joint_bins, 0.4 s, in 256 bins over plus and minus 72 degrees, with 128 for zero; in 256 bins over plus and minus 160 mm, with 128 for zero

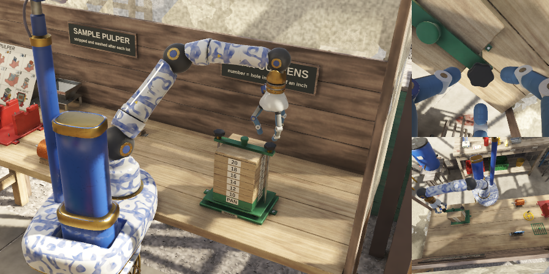R joints 34 39 -67 71 36 91 -5, 224 -474 1112, 1 1 -100, 0 -100 -1, 52, tips 0 -34 146, 30 17 146, -29 17 146. Torso joints 519. Base. Camera -1229 -609 1859, 86 21 -47, 25 -97 3

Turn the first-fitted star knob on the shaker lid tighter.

129 118 140 117 116 137 75 93 128 128 128 128 128 128 128 128 128 128 128 128 128
